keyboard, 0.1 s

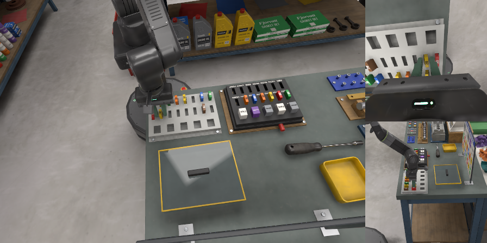R -126 555 373, 0 100 0, -100 0 -9, 19. Base. Camera 588, -8 86 51, 100 9 0

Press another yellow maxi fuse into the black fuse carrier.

> x19
